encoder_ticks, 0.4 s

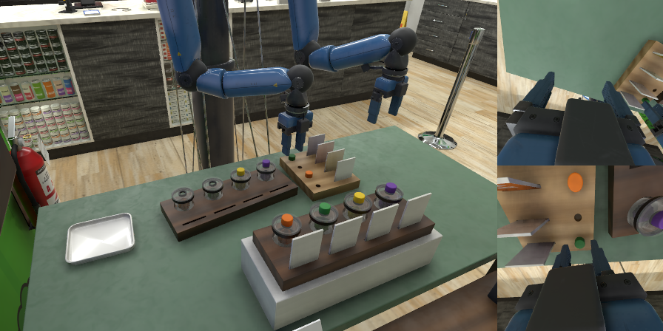R joints -40 1 100 0 -101 44, 354 17 929, 0 0 -100, -6 -100 0, 40. L joints 12 7 108 0 -114 -12, 455 296 1012, 0 0 -100, 0 -100 0, 94. Torso joints 830. Base. Camera 1001 -597 1466, -68 47 -56, 56 83 1
1589,2055,3184,2047,904,2548,40,2186,2125,3273,2048,747,1910,94,830,0,0,2048

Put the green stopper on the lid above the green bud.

1590,2055,3135,2047,953,2548,40,2186,2124,3273,2048,746,1910,94,830,0,0,2048
